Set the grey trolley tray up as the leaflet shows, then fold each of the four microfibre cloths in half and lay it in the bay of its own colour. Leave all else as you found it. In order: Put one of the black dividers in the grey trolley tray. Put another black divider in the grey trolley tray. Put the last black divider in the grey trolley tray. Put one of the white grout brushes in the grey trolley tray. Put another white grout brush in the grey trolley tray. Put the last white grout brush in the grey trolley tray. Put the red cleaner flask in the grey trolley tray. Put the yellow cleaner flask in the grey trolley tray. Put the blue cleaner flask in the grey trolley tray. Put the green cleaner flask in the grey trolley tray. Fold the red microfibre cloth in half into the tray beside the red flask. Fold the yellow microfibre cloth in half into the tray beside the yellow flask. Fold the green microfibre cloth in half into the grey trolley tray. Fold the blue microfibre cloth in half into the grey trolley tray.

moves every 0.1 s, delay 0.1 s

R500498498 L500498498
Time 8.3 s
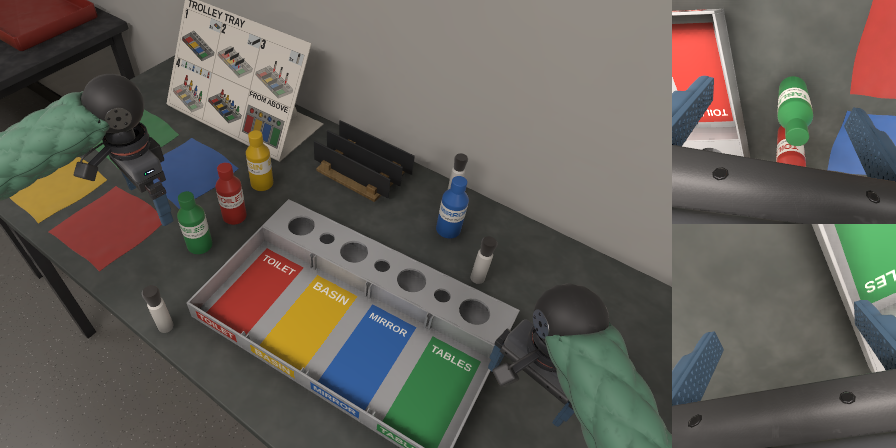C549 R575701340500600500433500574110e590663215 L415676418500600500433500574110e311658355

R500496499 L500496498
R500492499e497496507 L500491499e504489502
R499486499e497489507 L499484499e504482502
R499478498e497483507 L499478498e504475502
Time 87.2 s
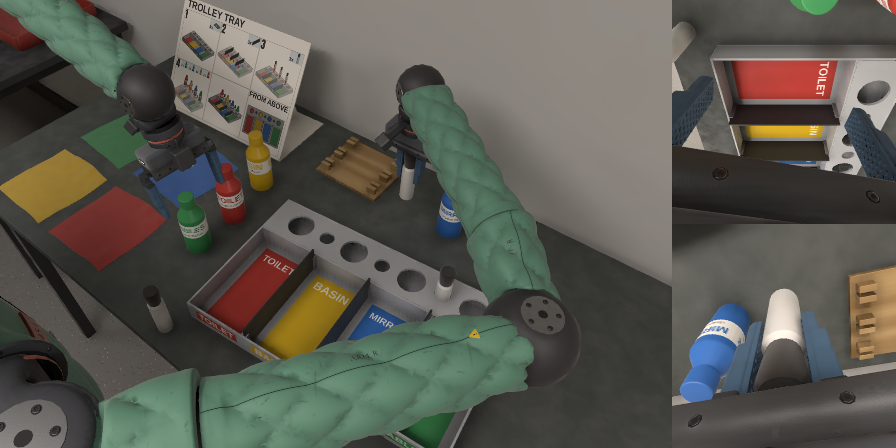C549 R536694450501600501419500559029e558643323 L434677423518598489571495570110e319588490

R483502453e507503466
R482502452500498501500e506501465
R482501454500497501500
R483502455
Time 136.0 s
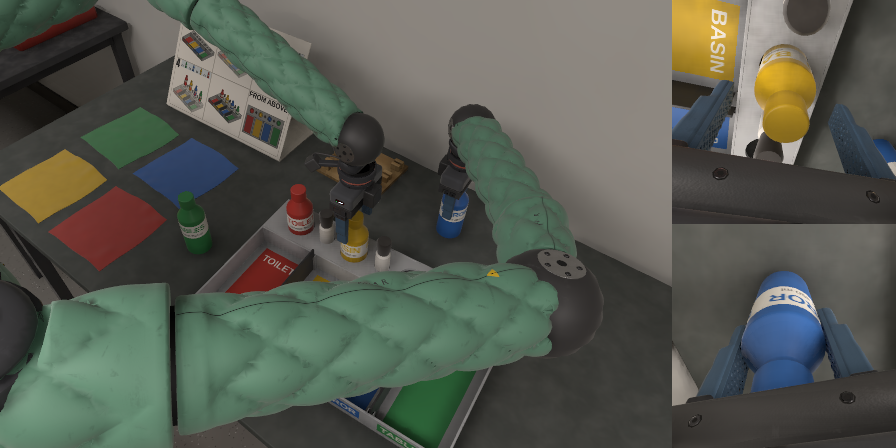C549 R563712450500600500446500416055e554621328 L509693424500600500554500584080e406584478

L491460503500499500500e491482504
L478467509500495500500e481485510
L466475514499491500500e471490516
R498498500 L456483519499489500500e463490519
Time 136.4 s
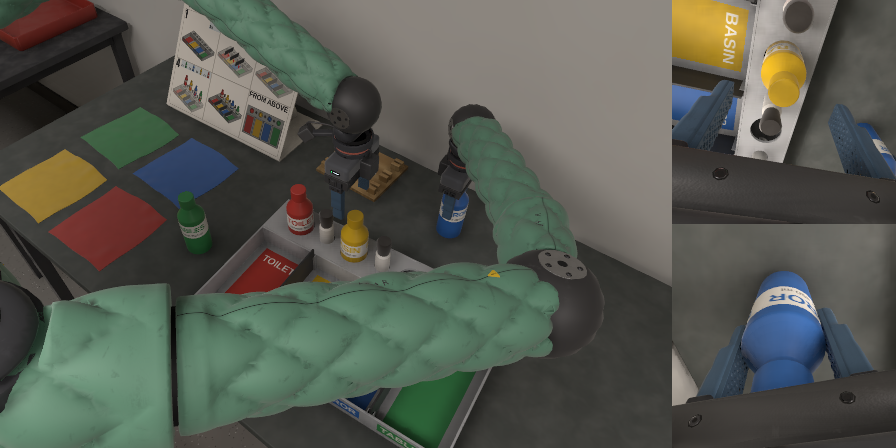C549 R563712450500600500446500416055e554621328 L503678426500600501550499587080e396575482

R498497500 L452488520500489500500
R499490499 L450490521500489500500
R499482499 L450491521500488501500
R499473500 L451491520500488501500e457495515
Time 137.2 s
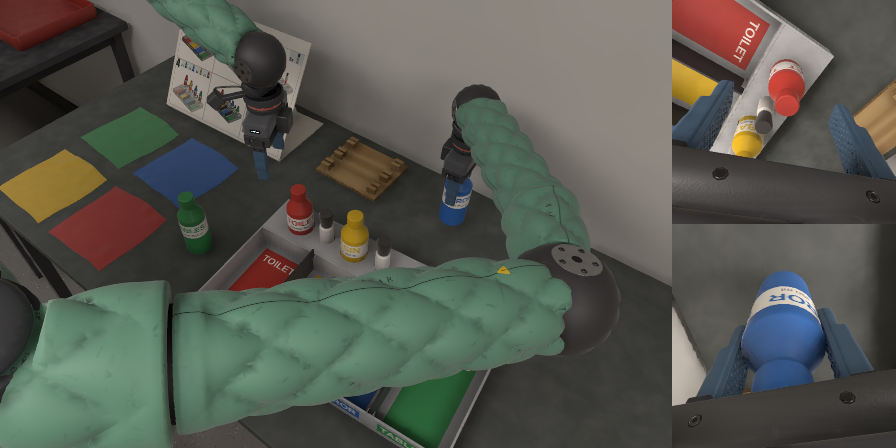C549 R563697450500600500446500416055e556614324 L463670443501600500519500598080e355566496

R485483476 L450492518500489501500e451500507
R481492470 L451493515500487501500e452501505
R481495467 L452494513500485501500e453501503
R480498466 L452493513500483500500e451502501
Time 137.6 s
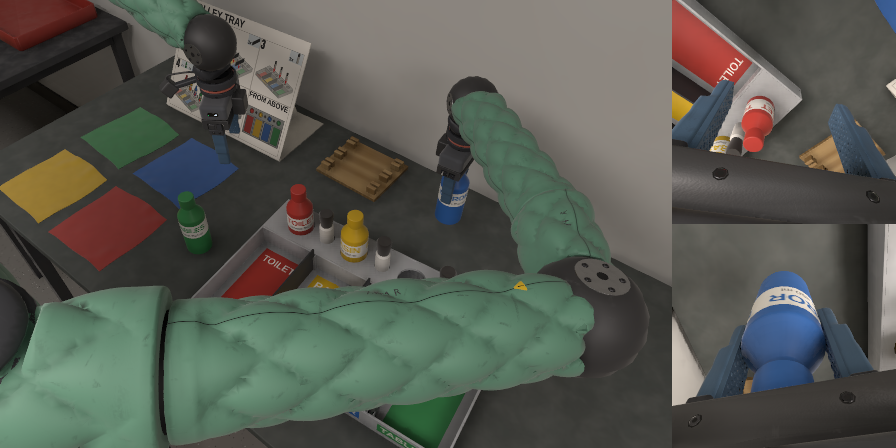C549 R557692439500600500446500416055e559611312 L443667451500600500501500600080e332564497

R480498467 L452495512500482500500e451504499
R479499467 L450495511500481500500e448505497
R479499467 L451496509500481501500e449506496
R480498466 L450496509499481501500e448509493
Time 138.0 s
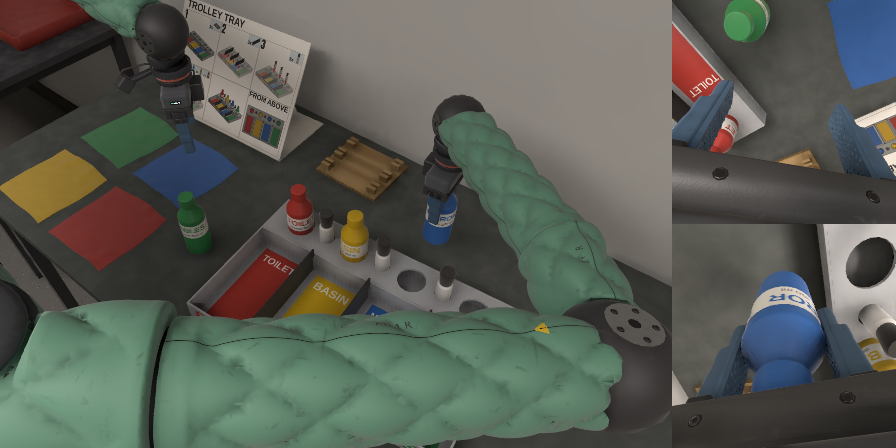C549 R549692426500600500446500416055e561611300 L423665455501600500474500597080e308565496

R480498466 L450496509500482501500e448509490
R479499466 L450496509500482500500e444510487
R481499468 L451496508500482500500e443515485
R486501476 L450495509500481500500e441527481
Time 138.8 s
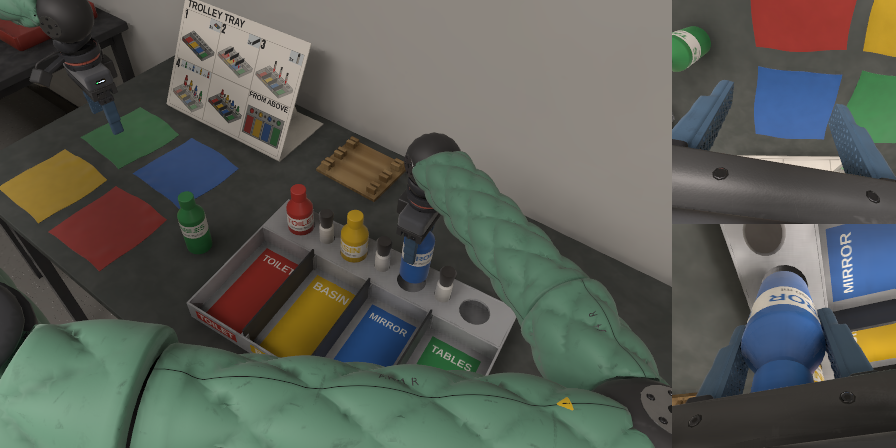C549 R537695406500600500446500416055e561611285 L381663463500600500428500569080e256581477

R500506499 L470496504500488500500
R500503499 L484497501
L495498500500498501500
L500499499
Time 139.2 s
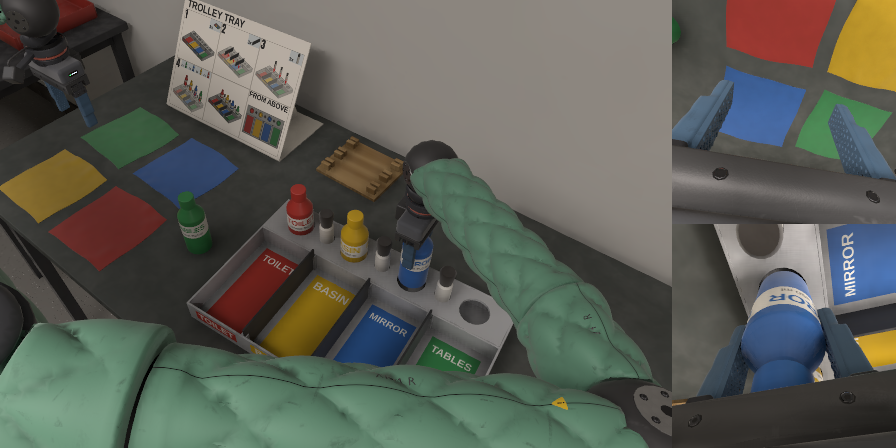C549 R537697406500600500446500416055e561612285 L371662465501600500419501559080e246586471

hold
hold
hold
R499497498
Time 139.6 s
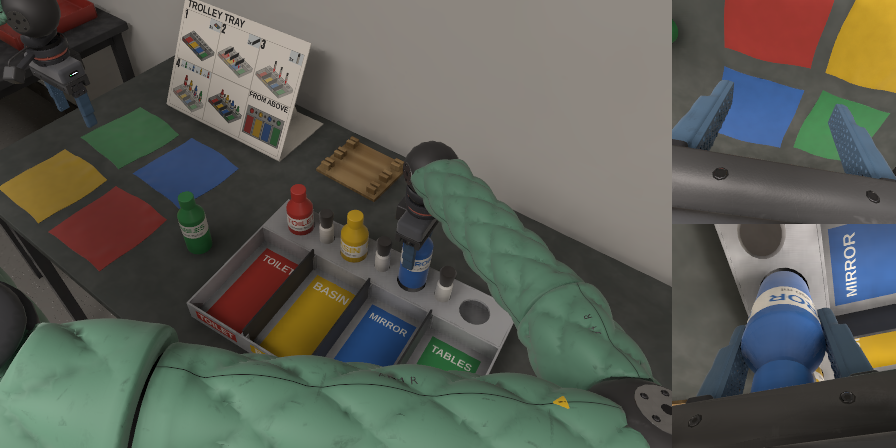C549 R537698406500600500446500416055e561612285 L371662465500600500419500558080e246586471

R500497497 L500498498
hold
hold
hold
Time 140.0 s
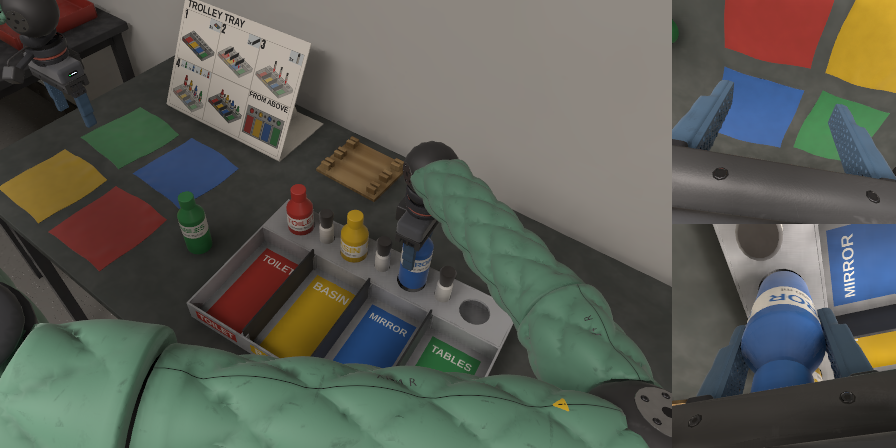C549 R537697406500600500446500416055e561612285 L371662465500600500419500558080e246586471

R500499499
R500500499
R500501500
R500502500
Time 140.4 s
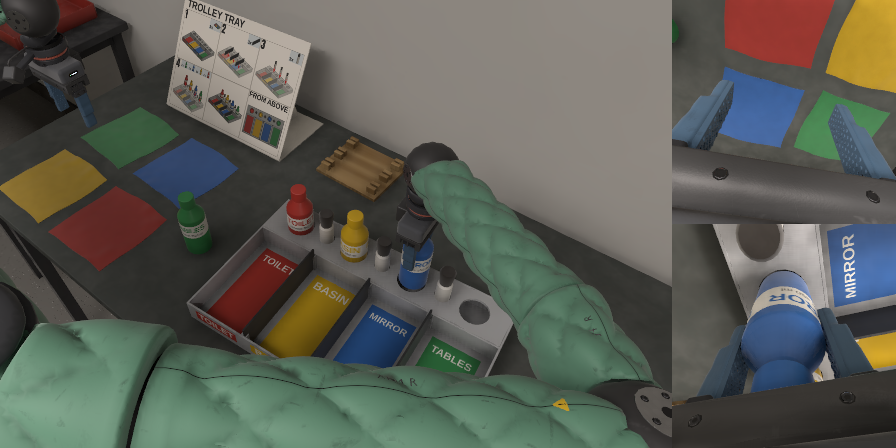C549 R537698406500600500446500416055e561612285 L371662465500600500419500558080e246586471

R500502499
R500503499
R500503499
R500503499
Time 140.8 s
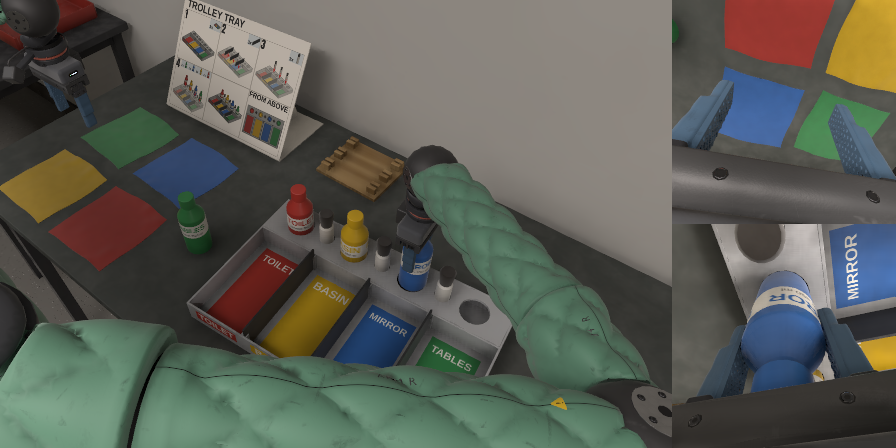C549 R537700406500600500446500416055e560613286 L371662465500600500419500558080e246586471

R500502499
R500501499
R500500498
hold
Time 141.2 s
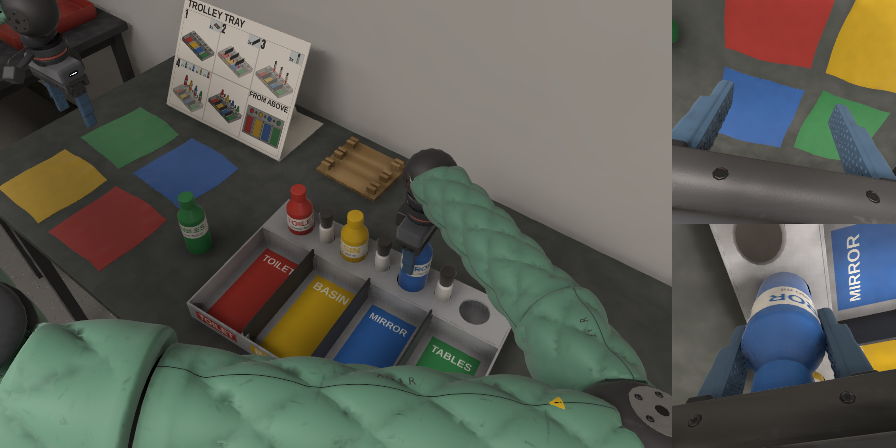C549 R538702406500600500446500416055e560614286 L371662465500600500419500558080e246586471

hold
R500498499
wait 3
R500499499
hold
hold
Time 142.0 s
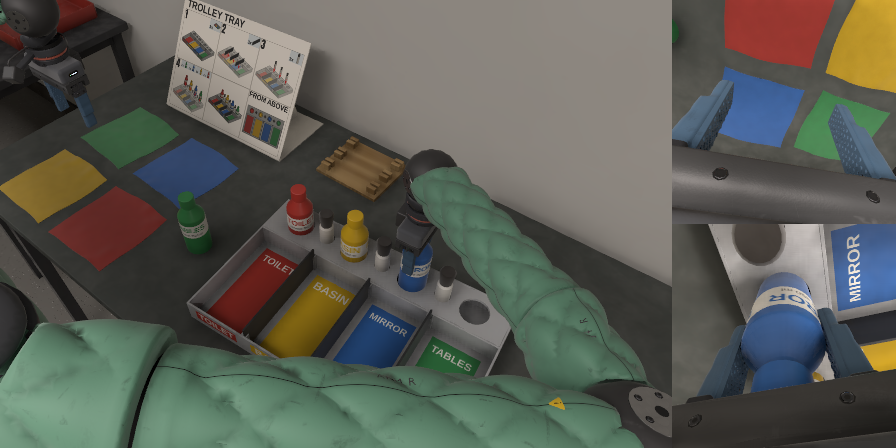C549 R538702406500600500446500416055e560614286 L371662465500600500419500558080e246586471

R500498499
hold
R500499499
R500502499
R500505499
R500508499
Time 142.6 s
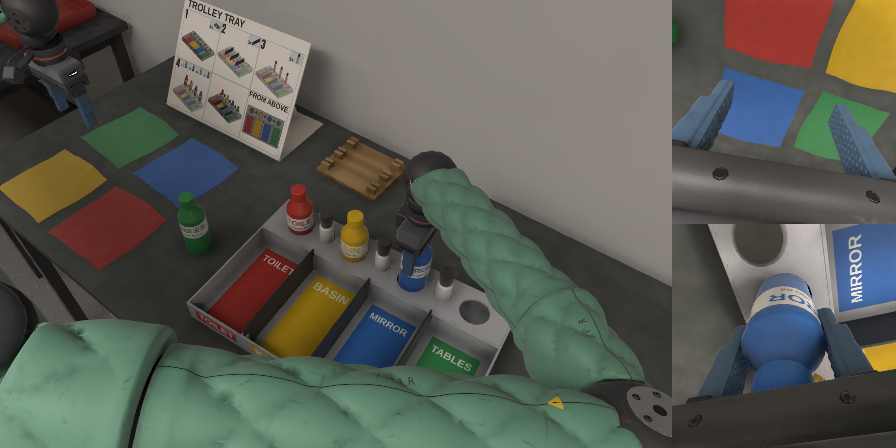C549 R538704406500600500446500416055e560615286 L371662465500600500419500558080e246586471

R500510499
R500511498
R500509498
R500508499
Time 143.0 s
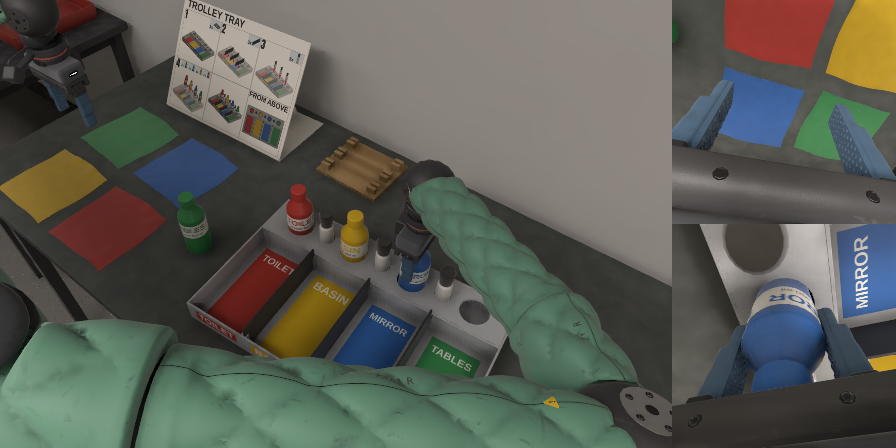C549 R538709406500600500446500416055e560617287 L371662465500600500419500558080e246586471

R500506499
R500504499
R500502499
R500502499
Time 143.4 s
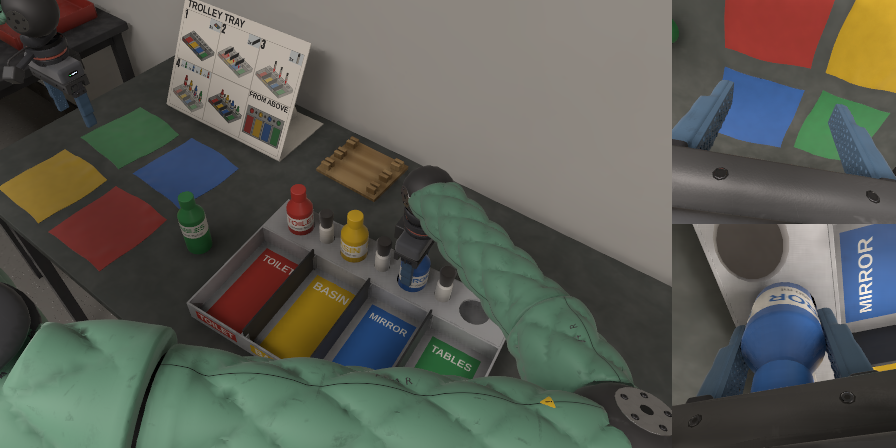C549 R538711406500600500446500416055e560618287 L371662465500600500419500558080e246586471

hold
hold
R500503499500500500525
hold
hold
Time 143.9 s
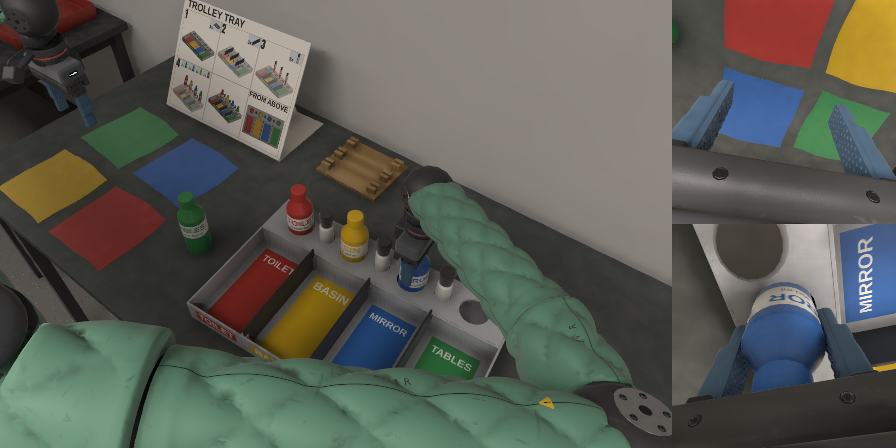C549 R538711406500600500446500416058e560618287 L371662465500600500419500558080e246586471

hold
L500498498
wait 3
R500494498e501496505
R499483498
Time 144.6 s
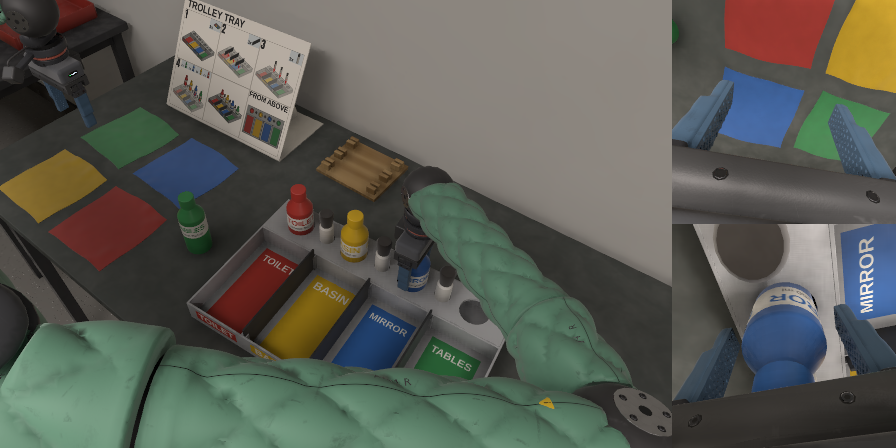C549 R538711406500600500446500416080e560617287 L371662465500600500419500558080e246586471

R500469499
R499461499
R499457499
R499459499
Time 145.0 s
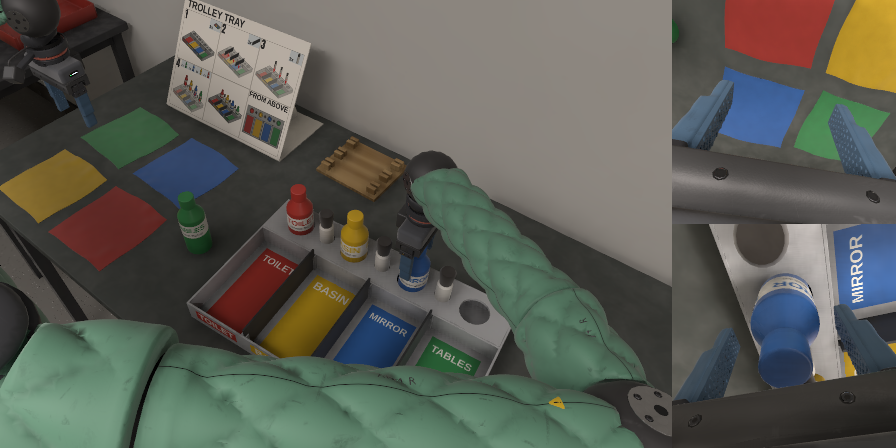C549 R538698406500600500446500416080e561612285 L371662465500600500419500558080e246586471

R496458500e502485503
R490463501e502485507
R476474506
R462487510
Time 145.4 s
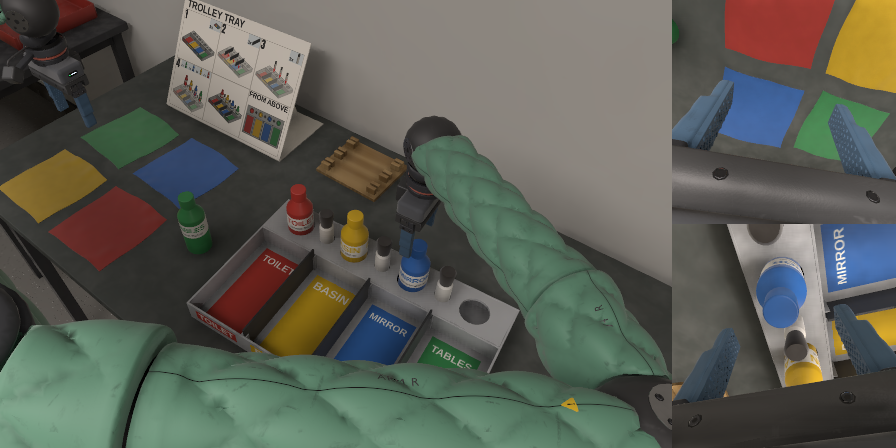C549 R535682407500600500446500416080e561606286 L371662465500600500419500558080e246586471

R452496512
R450498513
R449499513e498506537
R450499513e497504539
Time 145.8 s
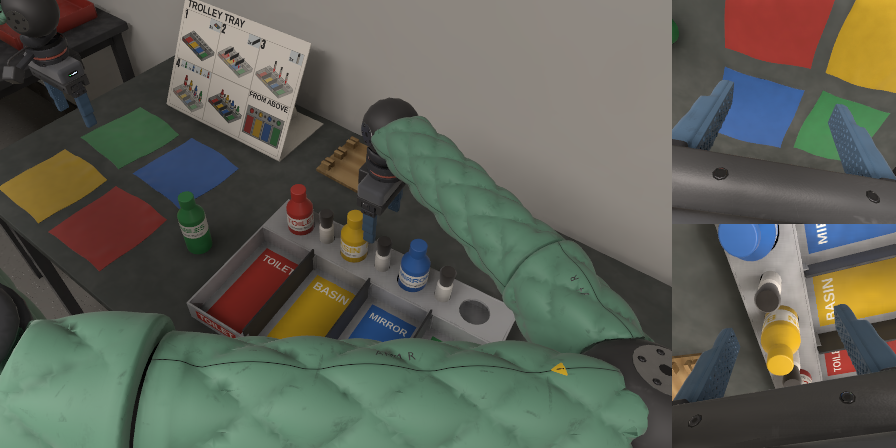C549 R515681412500600500446500416080e561608298 L371662465500600500419500558080e246586471

R449499513
R450499512
R450499512
R450499512
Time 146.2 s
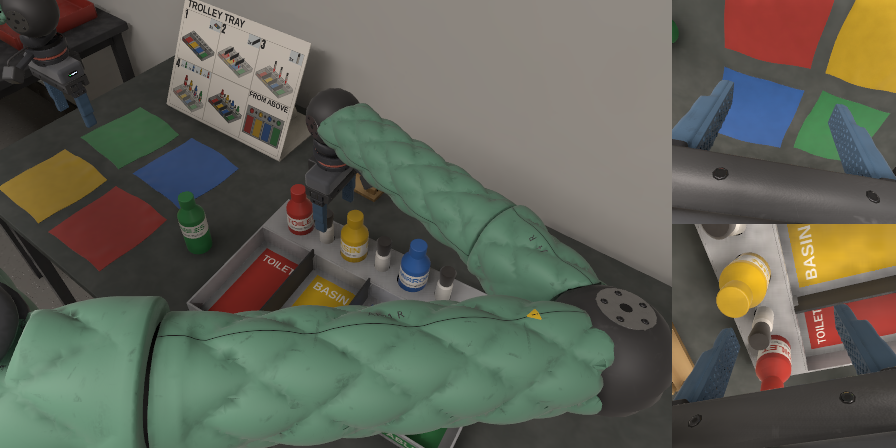C549 R494681418500600500446500416080e559611314 L371662465500600500419500558080e246586471

R451499512e489506545
R451499513
R449499513
R449499512
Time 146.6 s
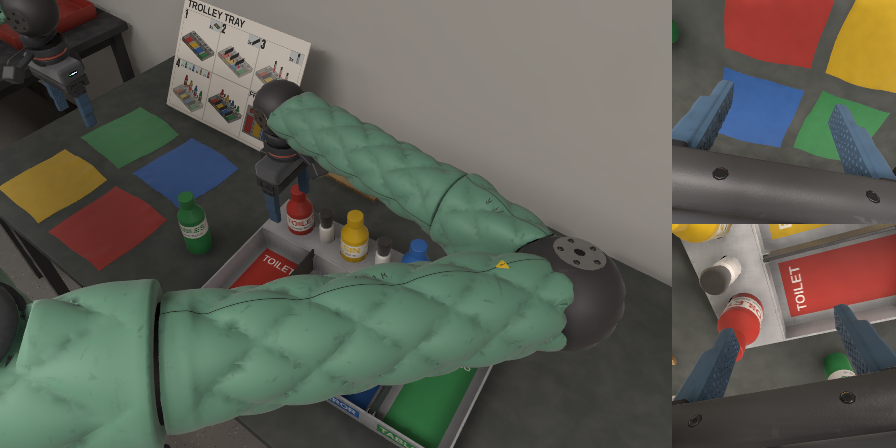C549 R473681424500600500446500416080e554614332 L371662465500600500419500558080e246586471

R451498512
R449499513e479507548
R451499512
R450499512
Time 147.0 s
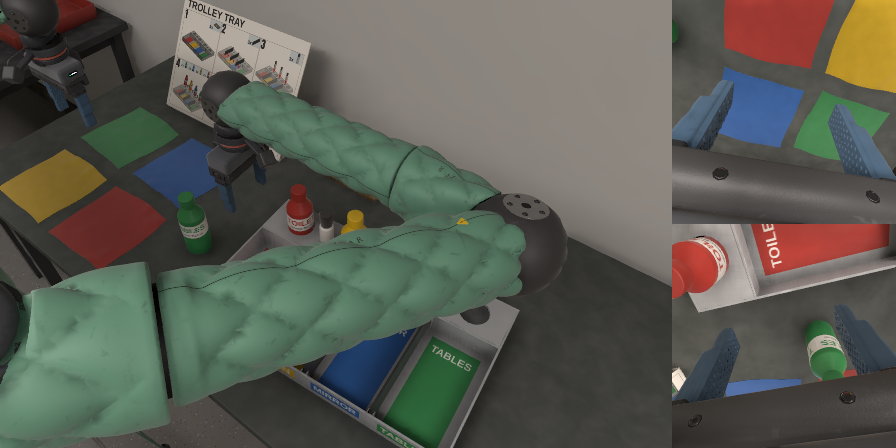C549 R451681430500600500446500416080e546617351 L371662465500600500419500558080e247586471

R450499512
R451500512
R459504510
R470511507
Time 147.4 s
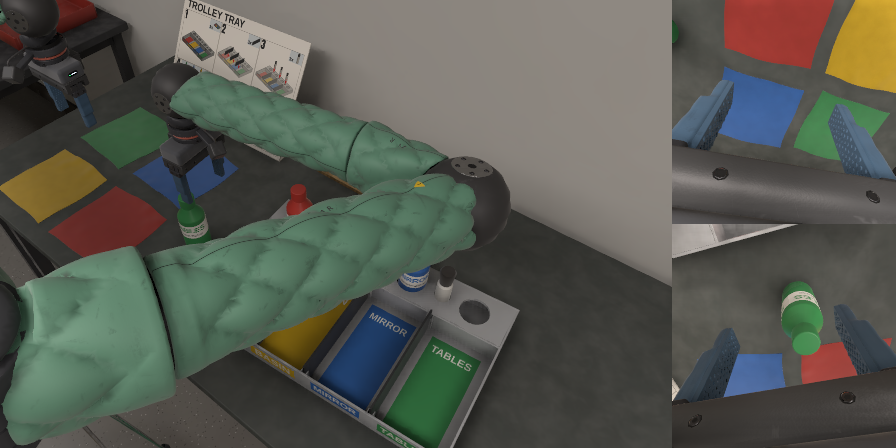C549 R431682436500600500446500416080e534621368 L371662465500600500419500558080e247586471

R483519503e485512515
R492524500 L501498498
R498526499
R500527499
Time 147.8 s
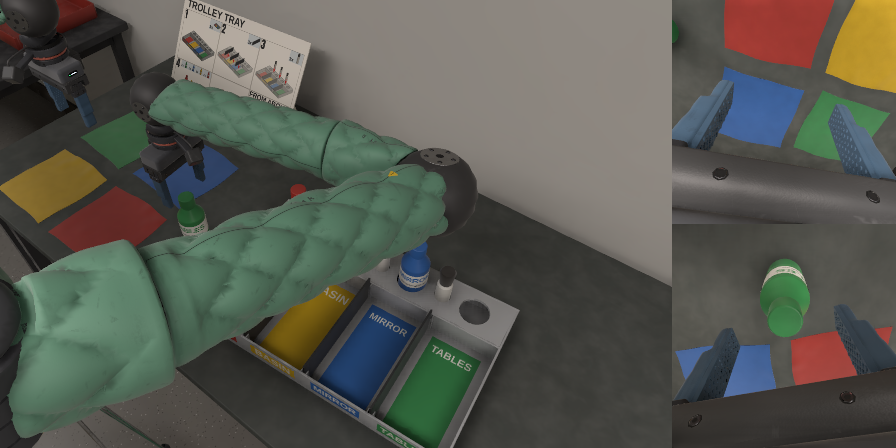C549 R424690438500600500446500416080e530626371 L371662465500600500419500558080e247585471

R500527499
R499528498
R500528499
R500527499
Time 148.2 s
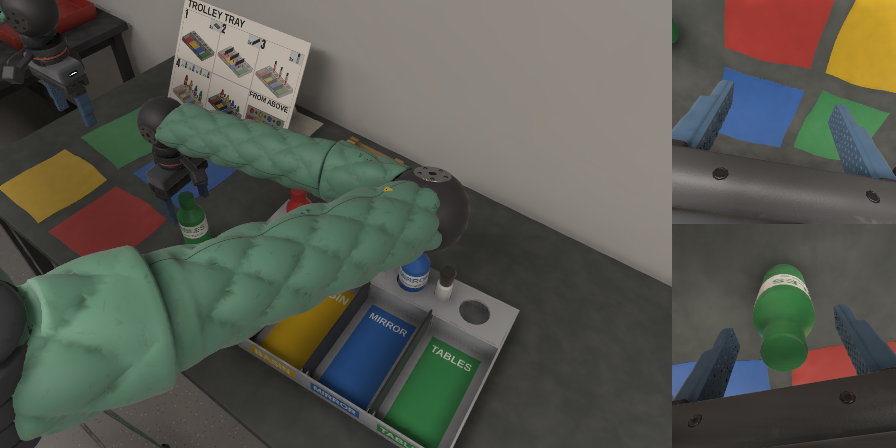C549 R424702438500600500446500416080e529633370 L371662465500600500419500558080e247585471

R500522499
R501516498e496507501
R501509498
hold
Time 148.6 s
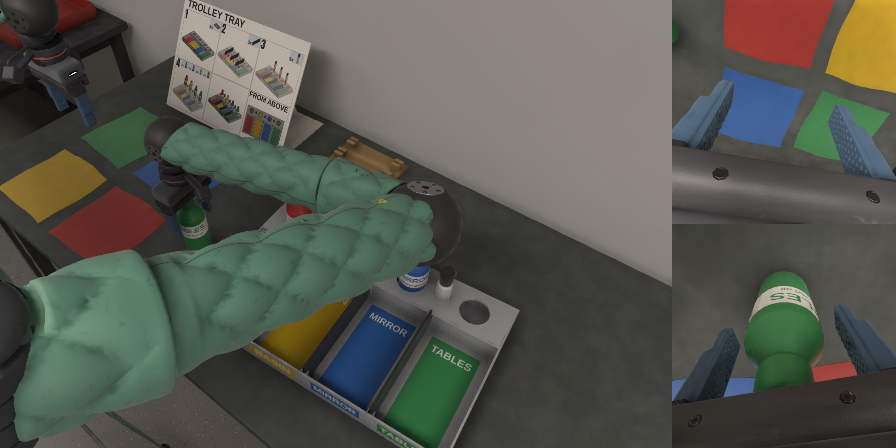C549 R424712438500600500446500416080e528636370 L371662465500600500419500558080e247585471

hold
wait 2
R500498499500500500460
R500498499500500500460
R500499499500500500460
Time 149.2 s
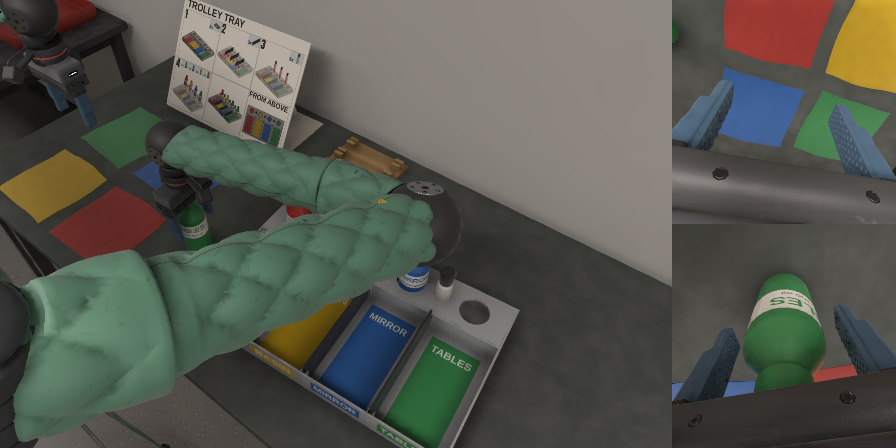C549 R424712438500600500446500416078e528636370 L371662465500600500419500558080e247585471

R500499498500500500460
R500499498500500500460
R500499499500500500490
R500499499500500500490
R500499499500500500490
hold
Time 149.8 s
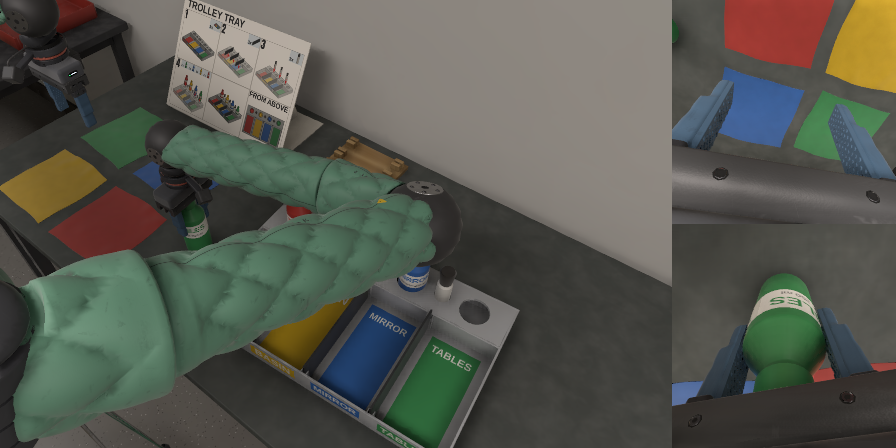C549 R424712438500600500446500416055e528636370 L371662465500600500419500558080e247585471

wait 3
R500491499
R500482499
R500472499
R500466498
R502464497
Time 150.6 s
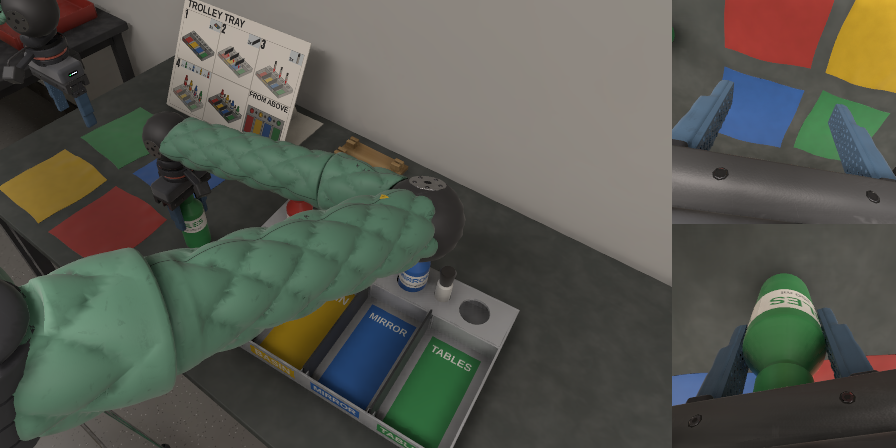C549 R424704438500600500446500416055e529632370 L371662465500600500419500558080e247585471

R505465496
R513471491
R522478486e517483484
R533487480
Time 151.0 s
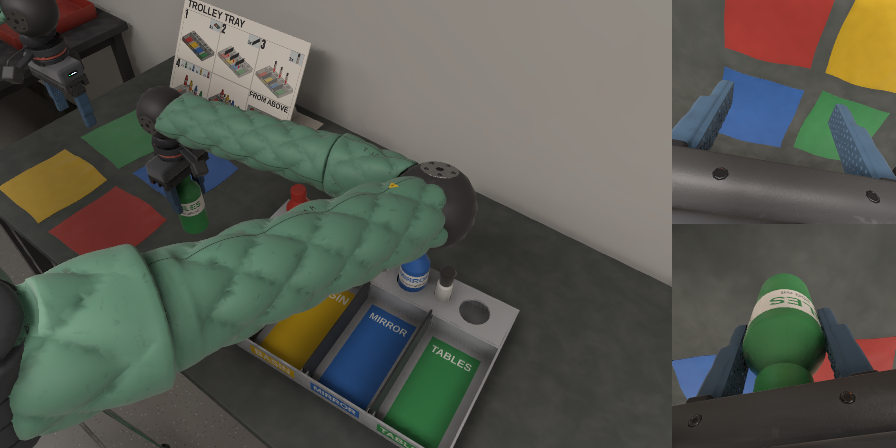C549 R427692436500600500446500416055e534625366 L371662465500600500419500558080e247585471

R541493475
R544497472
R545497472
R544498473
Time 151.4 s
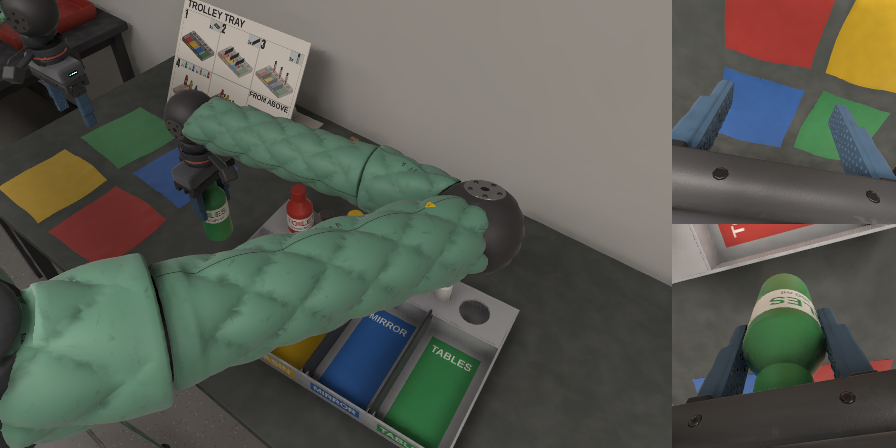C549 R445689426500600500446500416055e546621348 L371662465500600500419500558080e247585471

R544498474e521492454
R544498474e519489454
R544497474e518488452
R545497472
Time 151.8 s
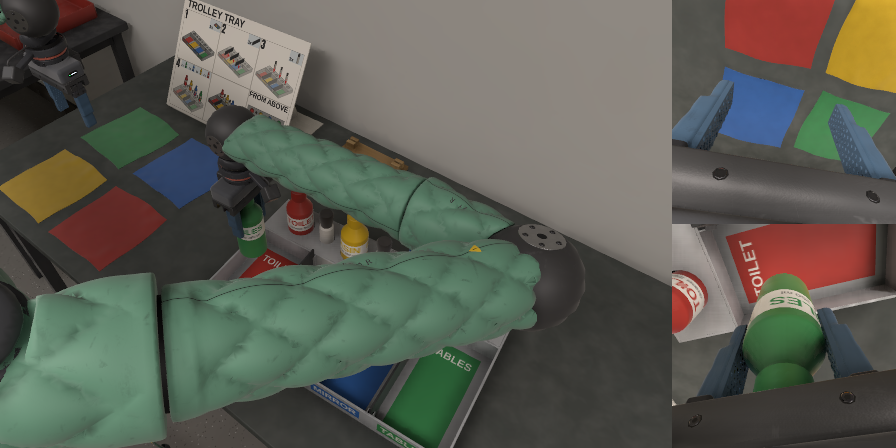C549 R463689415500600500446500416055e555617326 L371662465500600500419500558080e246586471

R545498473
R545498473
R544498473
R545497473e506489452
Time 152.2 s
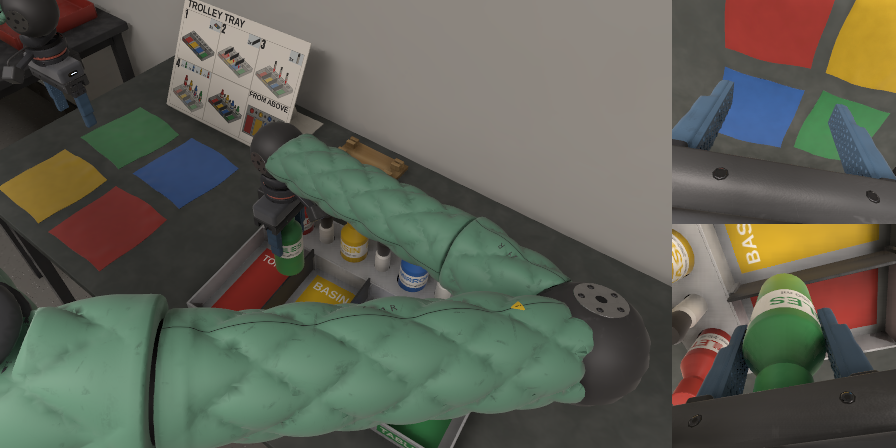C549 R482689404500600500446500416055e560614303 L371662465500600500419500558080e246586471

R544497473e504489453
R544497473e502490453
R544498473e500492454
R545498473e498492456
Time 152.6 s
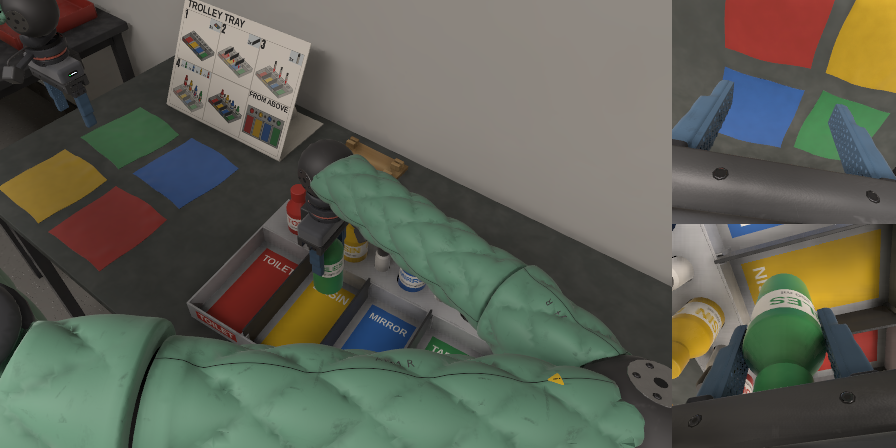C549 R501689393500600500446500416055e561609282 L371662465500600500419500558080e246586471

R545498473e497492457
R545498473e495493461
R545498473e494494462
R545497473e493493465
